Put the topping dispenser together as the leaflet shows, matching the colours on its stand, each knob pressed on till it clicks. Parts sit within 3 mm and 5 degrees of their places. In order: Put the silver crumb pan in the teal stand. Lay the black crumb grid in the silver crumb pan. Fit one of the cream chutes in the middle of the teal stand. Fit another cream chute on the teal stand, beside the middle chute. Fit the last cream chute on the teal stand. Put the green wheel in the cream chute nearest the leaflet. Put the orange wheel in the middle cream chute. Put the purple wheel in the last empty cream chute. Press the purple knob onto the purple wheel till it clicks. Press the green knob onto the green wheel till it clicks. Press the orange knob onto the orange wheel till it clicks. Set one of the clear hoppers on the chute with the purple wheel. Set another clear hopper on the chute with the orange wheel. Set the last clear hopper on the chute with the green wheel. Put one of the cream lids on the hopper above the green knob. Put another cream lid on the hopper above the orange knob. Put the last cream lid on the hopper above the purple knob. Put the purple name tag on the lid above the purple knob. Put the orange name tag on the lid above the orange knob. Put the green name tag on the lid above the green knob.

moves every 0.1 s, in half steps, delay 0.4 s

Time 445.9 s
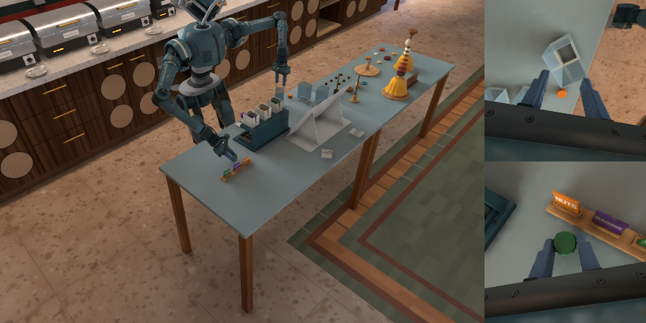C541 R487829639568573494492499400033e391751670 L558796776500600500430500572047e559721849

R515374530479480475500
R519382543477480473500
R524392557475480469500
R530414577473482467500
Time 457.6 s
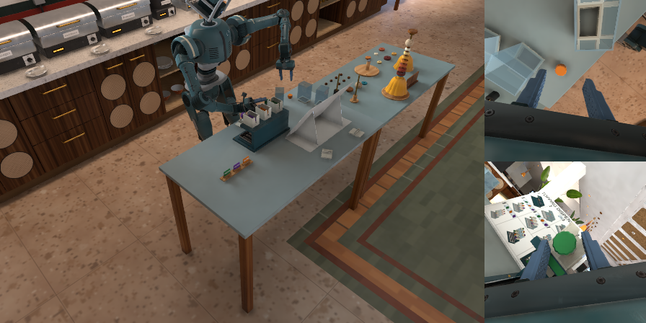C541 R535797729593466486464414464048e438773694 L569799793514599499406513531055e565724866

R464464497524494509500 L508530508475434481500
R494430488534492513500 L508534504473434481500
R519412481545490517500e481436461 L504536504469434483500
R533410479551492518500e491430464 L500536504467436483500
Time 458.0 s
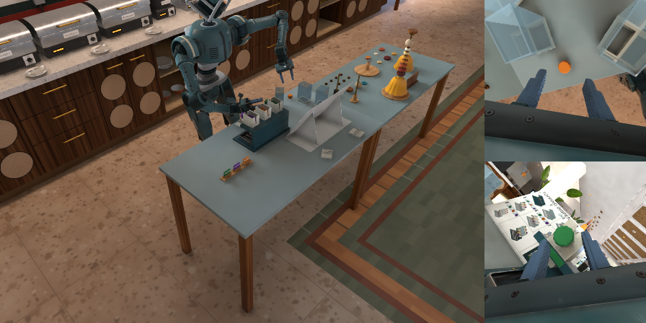C541 R528799730594468486465414462048e434773692 L572803797529596497406527479055e563727869

R539414479553494520500e497432470 L492536508465438483500
R539418479555496520500e501436476 L488536512463440483500
R533422477559498520500e501430478 L483536519464444485500
R525426475561502522500e499424480 L483536523464450485500
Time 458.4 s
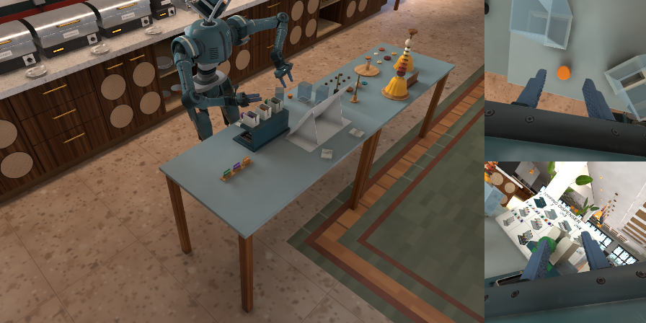C541 R525787727597481485476423440048e427764685 L574810798543590497433529432055e564731867

R513430472563506524500e491426484 L491536518474464489500
R499436468563510524500 L498530512484478495500
R483444463563514524500 L502516506492490498500e496514504
R471452461563516526500
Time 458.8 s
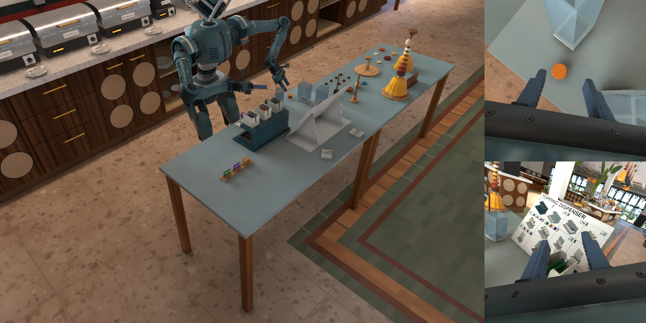C541 R533769723599502485488452413048e427749679 L572818801556583495473513405055e566736864

R459460457563520526500
R451470454561524526500
R445482454559528526500
R439490454557532526500
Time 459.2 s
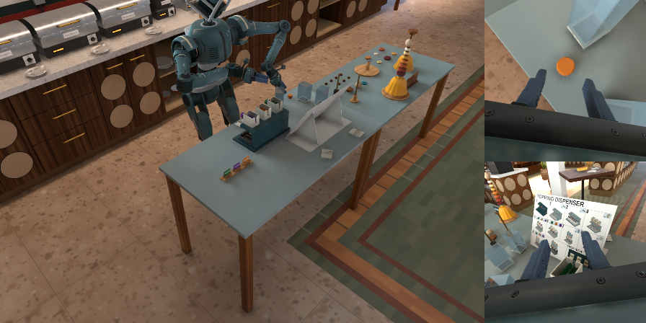C541 R533755716595527485486494401048e423733676 L570824804561579495491500400055e565741863

R435496454555534526500
R431502454553536526500
R429506454549540528500
R427510456547542529500
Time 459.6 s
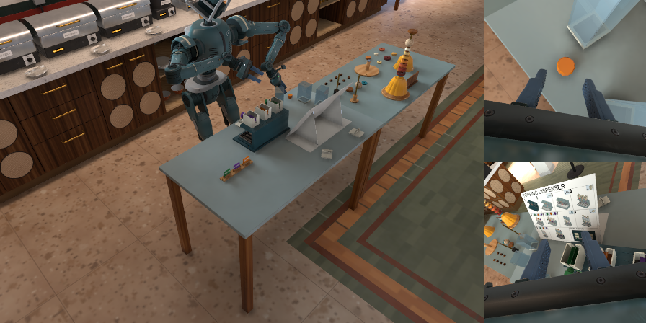C541 R523747706585551487467533412048e410722676 L570824804561579495491500400055e565741863

R425516458543544527500e456494509
R423522458539546527500e460492511
R421530460537548529500
R421540462535550529500
